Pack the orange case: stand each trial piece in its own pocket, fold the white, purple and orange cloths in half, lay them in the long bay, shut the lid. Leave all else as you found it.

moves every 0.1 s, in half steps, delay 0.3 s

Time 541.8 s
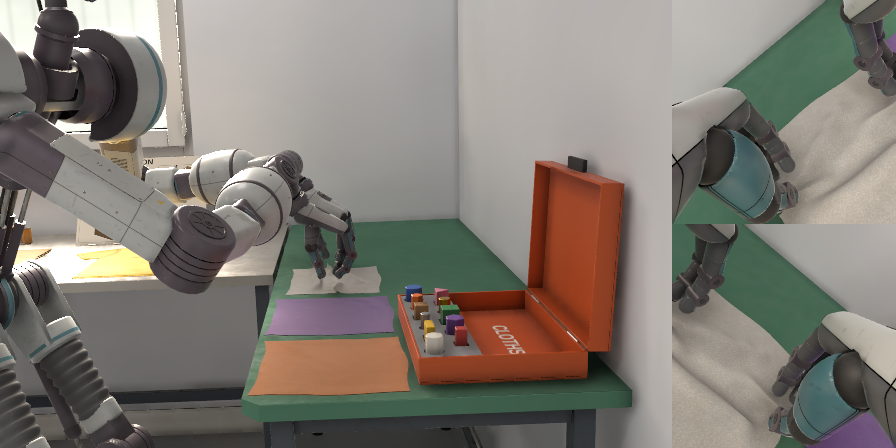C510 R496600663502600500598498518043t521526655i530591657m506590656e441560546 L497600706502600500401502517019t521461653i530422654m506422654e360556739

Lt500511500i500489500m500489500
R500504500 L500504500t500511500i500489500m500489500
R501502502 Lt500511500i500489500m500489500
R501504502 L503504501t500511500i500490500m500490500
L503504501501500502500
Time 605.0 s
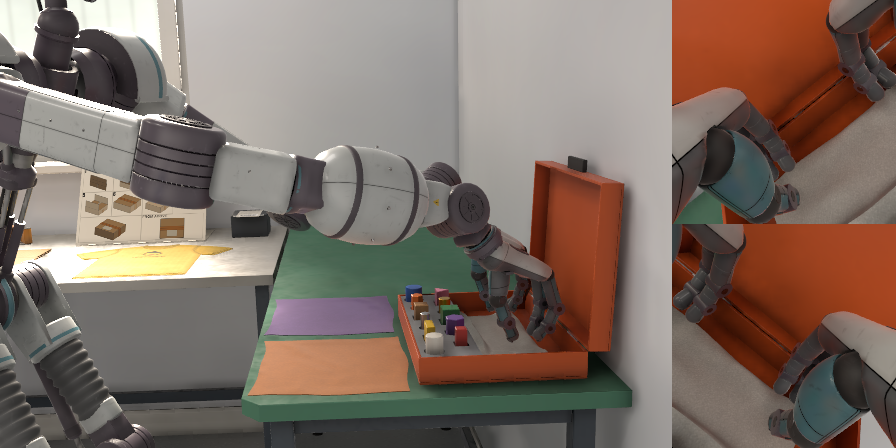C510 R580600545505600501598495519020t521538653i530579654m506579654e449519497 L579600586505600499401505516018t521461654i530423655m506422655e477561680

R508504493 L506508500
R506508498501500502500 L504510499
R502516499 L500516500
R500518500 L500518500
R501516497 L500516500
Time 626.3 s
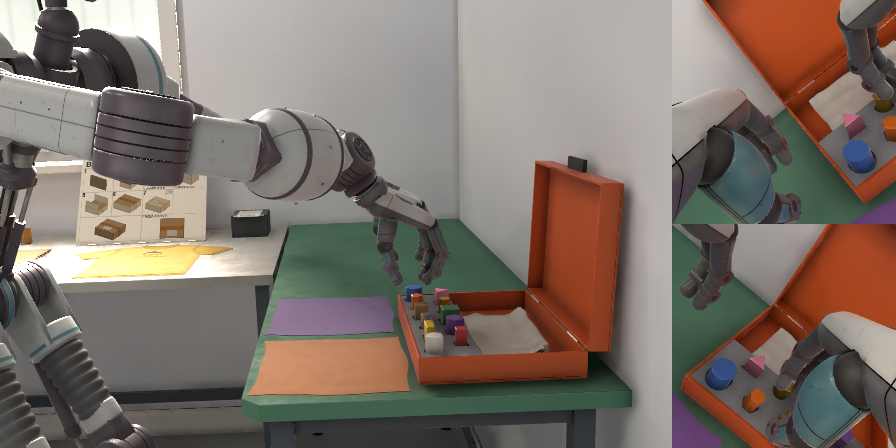C510 R534582580503600500598497518032t521532653i530584655m506585655e442509481 L535582624510599498402511516034t521469653i530415655m506415654e451537733

R423536527e493528498 L424534526
R425540517e487532494 L425540517501500504500
R426548507e482536487 L424548507
R430552501e480538486 L430552501
R444556498e481538490 L442554498
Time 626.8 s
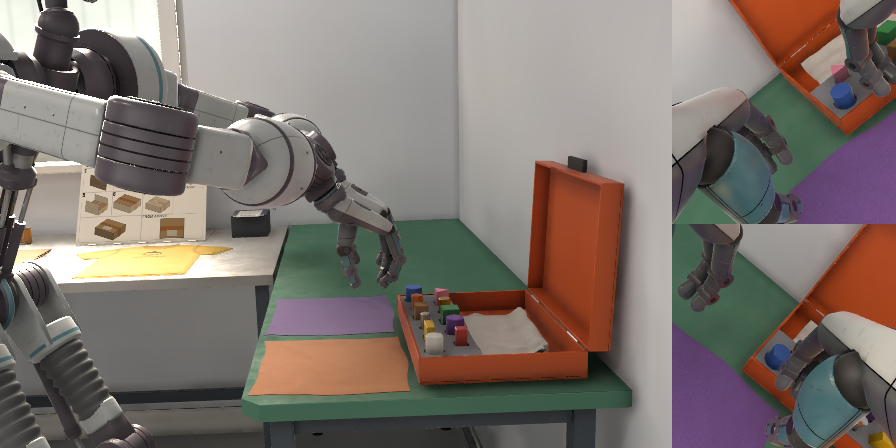C510 R512588592501600500598499518032t521532653i530584655m506585655e441515482 L513588635501600500401501516034t521469653i530415655m506415654e443513747

R460552500e485534495 L460552500
R477546500e491528499 L479546501
R492536501 L492536501
R500524500 L498526501
R500518500 L500518500
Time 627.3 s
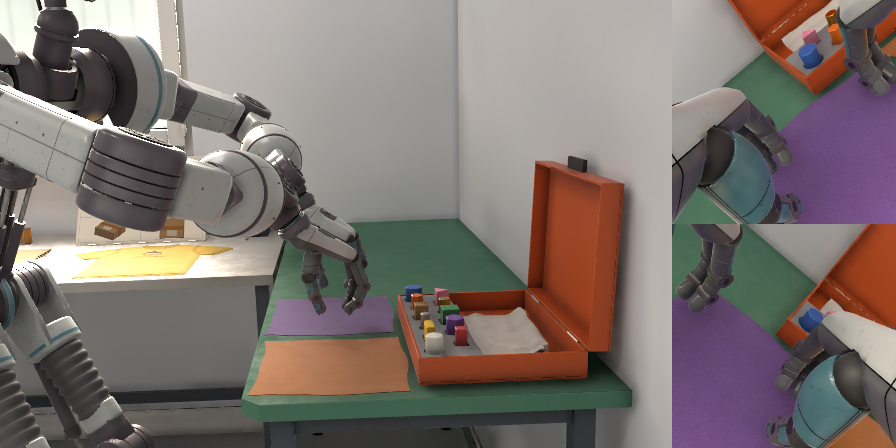C510 R498601593501600500598499518032t521532653i530584655m506585655e437523479 L498600636500600500401500516034t521469653i530415655m506415654e440515748

R500512500 L500510500
R500508500 L500508500
R500506500
L500504500
hold
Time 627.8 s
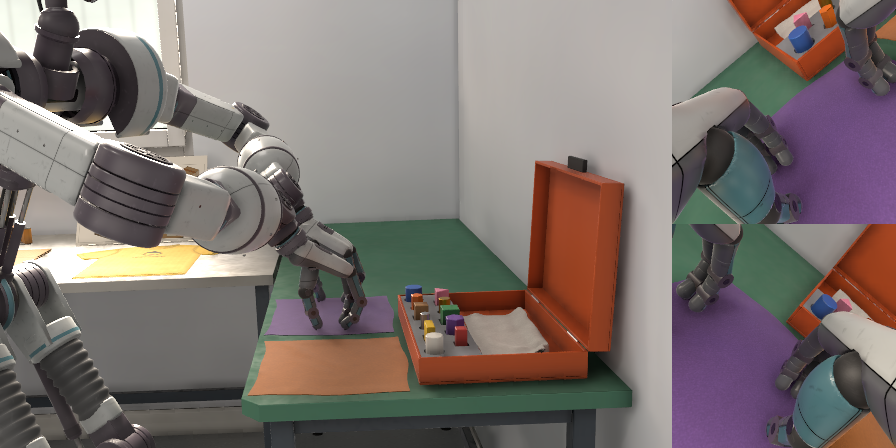C510 R497607593501600500598500518032t521532653i530584655m506585655e436527480 L497607636500600500401500516034t521469653i530415655m506415654e439520747

hold
hold
Rt501499500 L500502500499500498500i499500500
L498502501
L498502501499500498500t501500500
L498504501
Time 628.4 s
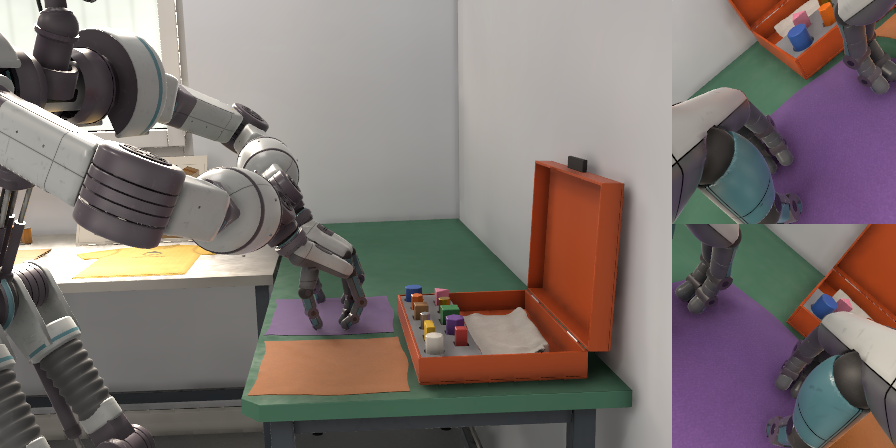C510 R497607593501600500598500518032t521532653i530584655m506585655e436527480 L497608636500600500401500516034t521469653i530415655m506415654e438521747

L500506500t501501501
Ri501501499
hold
R500504500 L500506500t501502501
Rt501500501i500500501m500498500 Lt501499500i501501500m500501500
Rt500504500i499498501m500495500 Lt501495500i501505500m500505500
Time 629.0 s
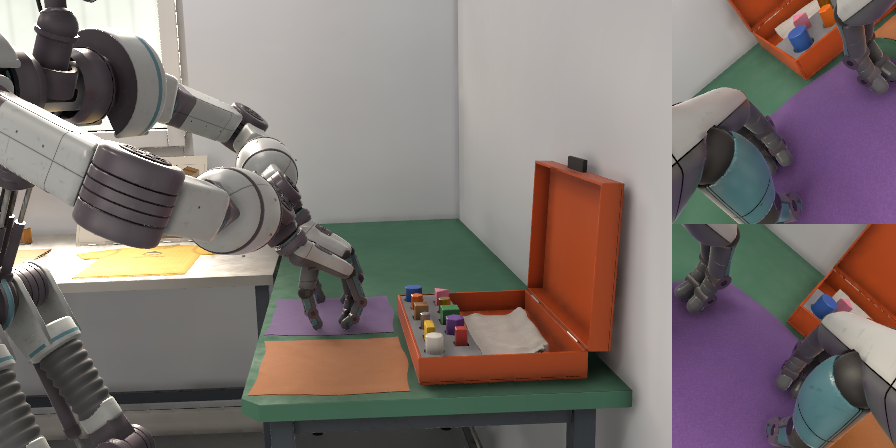C510 R497607593501600500598499518032t521532653i530585654m506585655e436527480 L497608636501600500401501517033t521468653i529415655m506415654e438520748

Ri499497500m500495500 Li500505500
Rt500505500i500495500m500495500 Li500505500m500505500
Ri500494500m500495500 Lt501494500i500505500m500505500
Rt501505500i500495500m500495500 Li500505500m500505500
Rt501506500i500493500m500495500 Lt501493499i500505500m500505500
Rt500506500i500493500m500495500 Lt501492499i500505500m500505500
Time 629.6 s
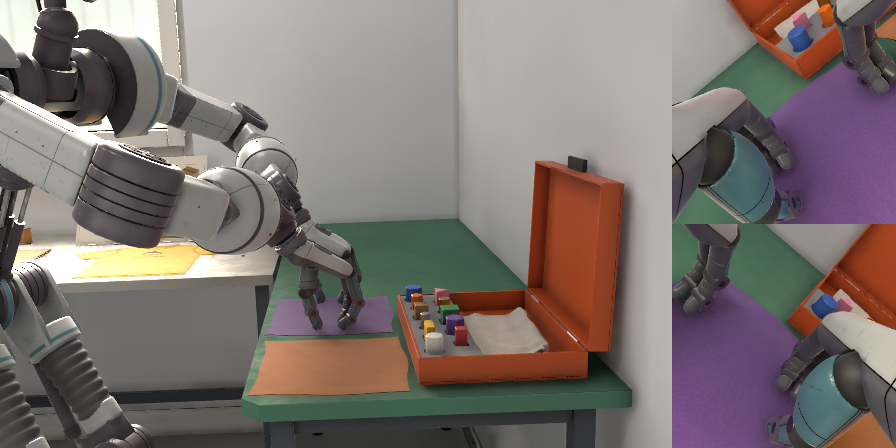C510 R497607593500600500598500518027t521533653i530583655m506580655e436527480 L496607636501600500401501517026t521466654i530420655m506420654e438520748

Rt500505500i500498499m500495500 Lt501491499i500505500m500505500
Rt500506500m500494500 Li500505500m500505500
Rt500506500m500494500 Lt501490499i500505500m500505500
Rt500506500m500494500 Lt501490499i500506500m500505500
Rt500507499m500494499 Lt501490499i500506500m500505500
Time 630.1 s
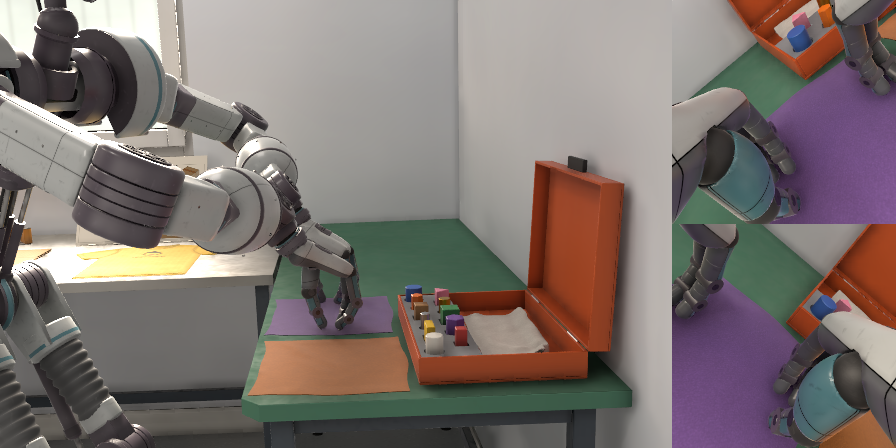C510 R497607593501600500598499518014t521541654i530579656m506571655e436527480 L496607636500600500401500517017t520465654i530428655m506428654e438520748

Rt500507499m500495499 Lt501489499i500506500m500505500
Rt500508499i500501500 Lt501488498i500505499m500505500
Rt500507499m500498500 Lt501487498i500504499m500504500
Rt500509499 Lt501488499
Rt500507498i500497500 Lt501489499
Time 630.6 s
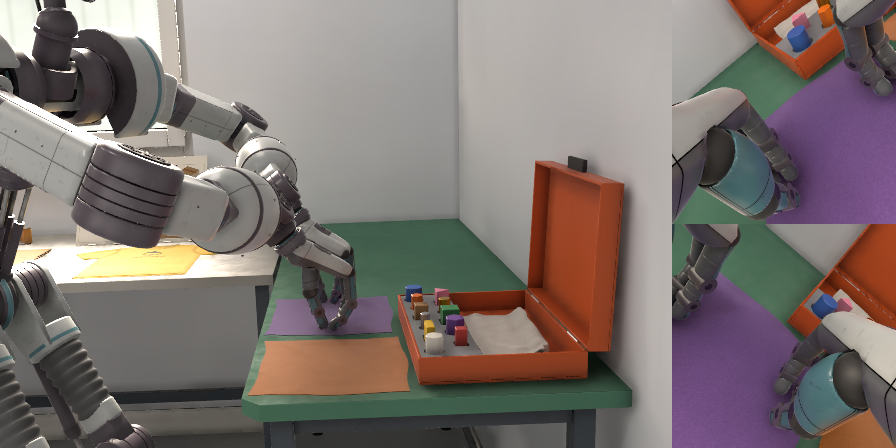C510 R497607593500600500598500518003t521546654i530578654m506562654e436527480 L496607636500600500401501517005t520461655i530436655m506436655e438520748

Rt501511496i500494499m500498499
Rt501515495i500492498m500496498 Lt501487496i500504499m500502499
Lt502483494i499507497m501503498
Rt501510496 Lt502481494i499508497m501504498
Li499508497
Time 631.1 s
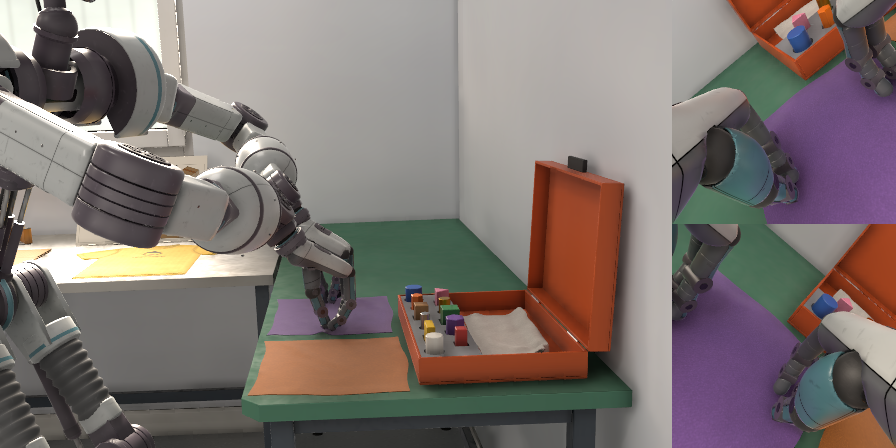C510 R497607593500600500598500518000t522552653i530576654m506561654e436527480 L496607636501600500401501517000t520455656i530439654m506439655e438520748

hold
hold
hold
R502490499t500506498 L504494500t502484495m500502499
R502480499t499495501i500505501m500508501 L504482500t502495498i500494502m499492501
R503480501t499478503i500516502m498528505 L503482501t501517500i501476503m499475502
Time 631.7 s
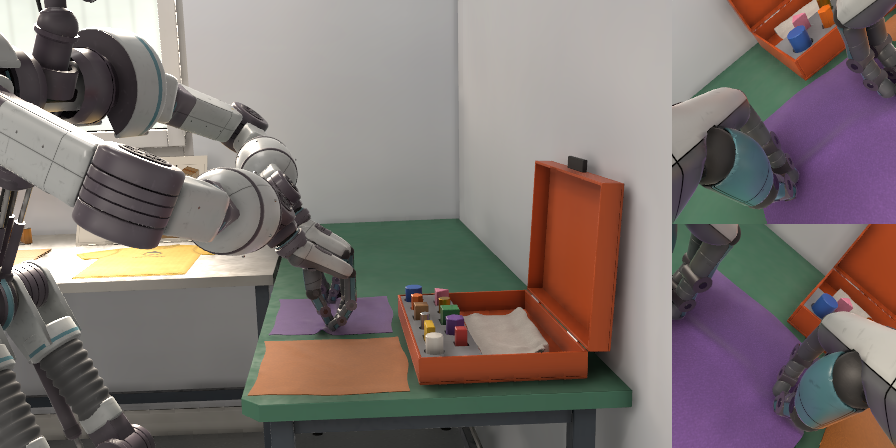C510 R497607593501600500598499518000t523558651i530573653m505560654e436527480 L496607636501600500401501516000t520452655i530440654m506441654e438520748

R500490500t499464503i500519502m498538502 L500490500t502526500i501465501m499461503
Rt500470501i500521500m501526499 L498496501t501529500i500467498m500471500
Rt499477499m502512497 Lt500520499
Rm502506499 Lm501494498
Rt500494499m500504499
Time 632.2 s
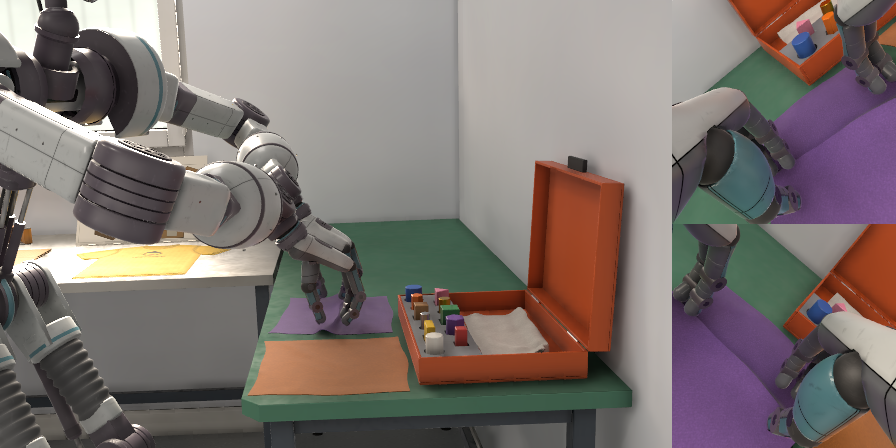C510 R497604593501600500598499518038t522531655i530590655m504591657e437526480 L497604636501600500401501516038t522469654i531412657m505410657e439517748

hold
Rm500501500
hold
hold
hold
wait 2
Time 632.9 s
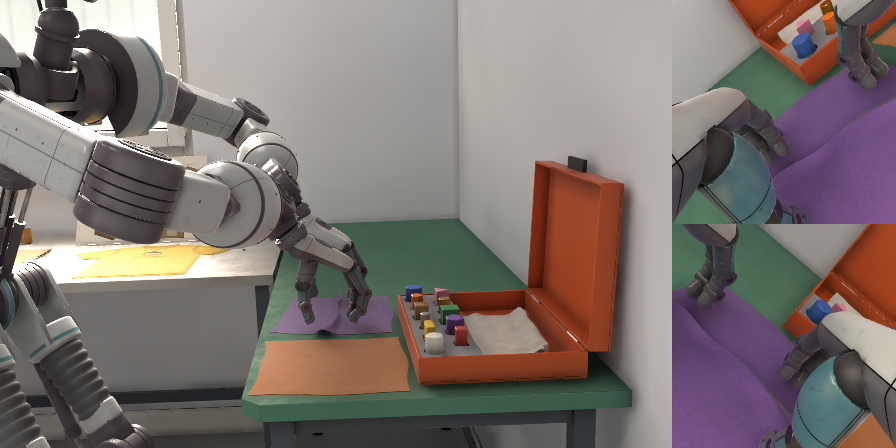C510 R497604593501600500598500518063t522516653i530600654m506600655e437526480 L497604636501600500401501516064t521484653i530399654m506400654e439517748

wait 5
R500504500e500496500 L500506500
R500510500 L500510500
R500512500 L500512500
R498514501 L500512500
R500510500 L500510500
R500508500 L500508500
R500504500 L500506500
hold
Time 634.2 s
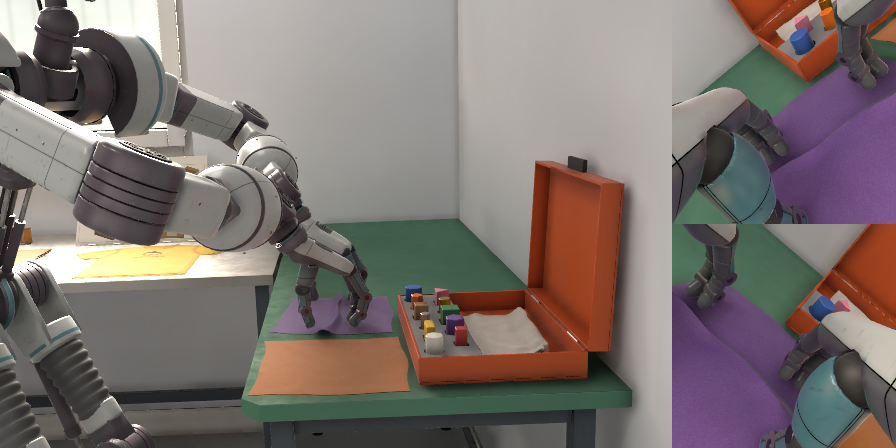C510 R497606593500600500598500518064t522516653i530600654m506600655e436526480 L497607636501600500401501516064t521484653i530399654m506400654e438519748

R500504500
hold
hold
R500496500 L500496500
R500492500 L500492500
R500492500 L500492500
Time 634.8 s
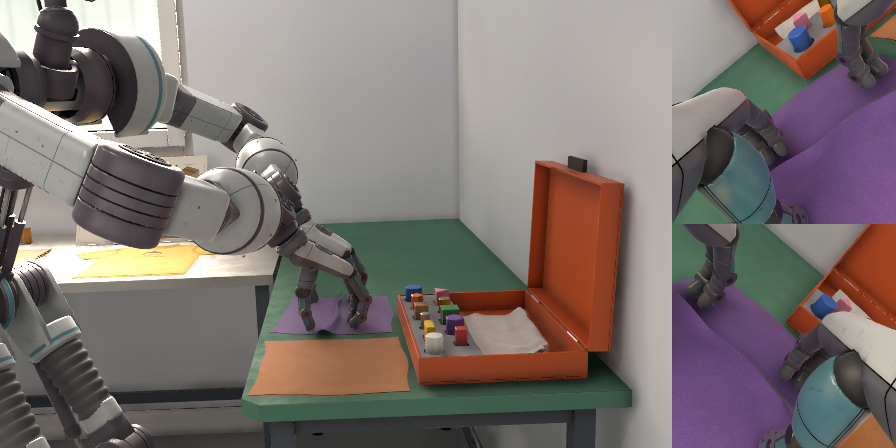C510 R497607593501600500598499518064t522516653i530600654m506600654e436527480 L497608636501600500401501516064t521484653i530399654m506400654e438520748

hold
hold
hold
Rt500504500i500497500m500496500 L504500500t500494500i500504500m500503500
Rt500507500i500493500m500493500 L506500500t500490500i500507500m500507500
Rt500510500i500490500m500490500 L506500500t500488500i500510500m500510500
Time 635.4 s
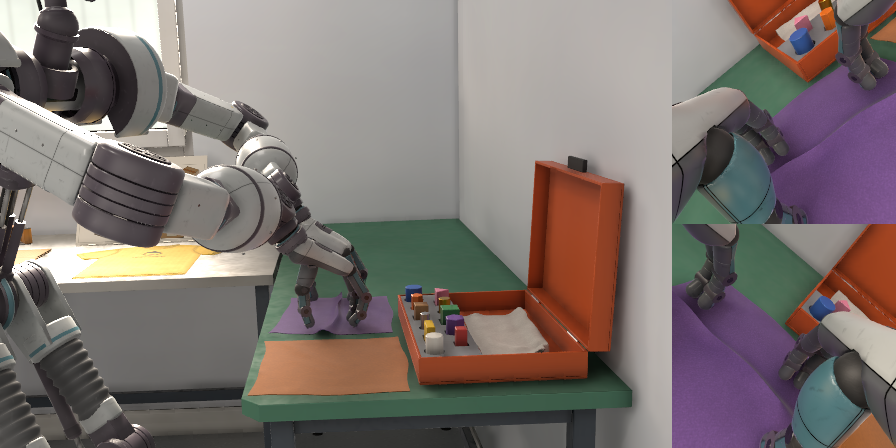C510 R497606593501600500598500518064t522516653i530600654m506600655e436527480 L496606636501600500401501516064t521484653i530399654m506400654e438519748

Rt500511500i500489500m500489500 L506500500t500489500i500511500m500511500
Rt500510500i500490500m500495500 L506500500t500497500i500510500m500506500
Rt500503500i500496500m500495500 L506500500t500497500i500504500m500505500
Rt500502500i500497500m500496500 L504500500t500501500i500499500m499500500
Rt500498500i499500500m500499500 L504500500t500496499i500501500m500501500
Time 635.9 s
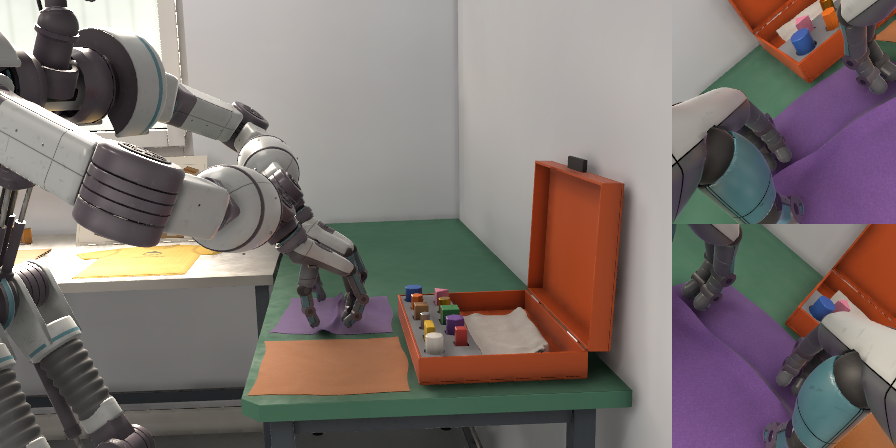C510 R497606593501600500598500518040t522527653i530588654m506588655e436527480 L498606636501600500401501516038t521470654i530412654m506412654e438520748

R498500501t500503500i500497500m500499500 Lt500499500i500501500m500501500
Rt499500500i500499500m500499500 Lt500499500i499500500m500501500
R500502500i500501500m500499500 Lt500495499i500502499m500502499
R500504500t500504499i500498499m500498499 L499504498t500499500i500499500m499500500
R500506500t500501500i500500501m500500499 L500506500t500497499i500502500m500501500
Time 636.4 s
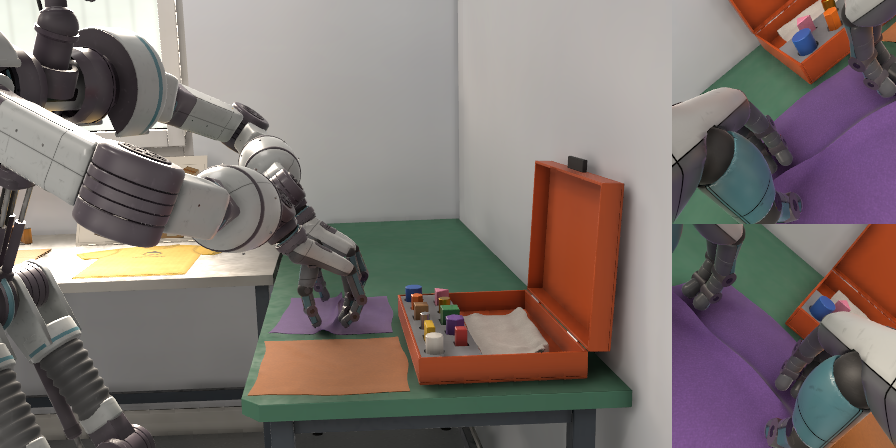C510 R497606593500600500598500518033t522531653i530583654m506585655e436527480 L499606636501600500401501516033t521468653i530415654m506414654e438520747

R500506500t500501500i500500501m500499500 L500506500t501494499i500504500m500502500
R500504500t500503500i500498500m500499500e504496499 L500504500t501492498i500506499m501503499
R500504500t500500501i500500499m500500501 L500504500t500504501i500499501m500501501
Rm500501500 Li500497501m500500501
Rt500499500i500501500
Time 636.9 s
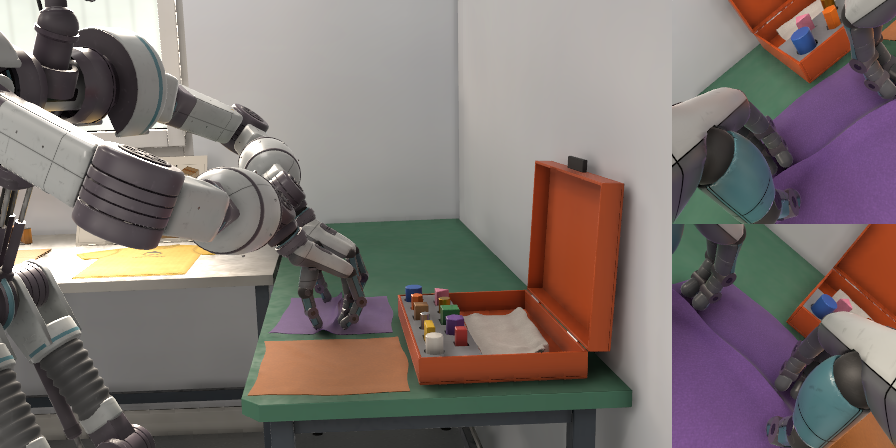C510 R497607593501600500598500518030t521532653i530583655m506583654e436527480 L499607636501600500401501516025t522463652i530418654m506416654e438521747

Lt499505501
Rt500498500
Rt500501500i500499500m500499500 Lt499501501i500502500m500502500
Rt500504500i500496500m500495500 Lt500496500i500505500m500506500
Li500505500
Rt500504500i500495500m500495500 L500504500t500495500i500505500m500506500
Rt500504500i500495500m500495500 Lt500495500i500505500m500506500
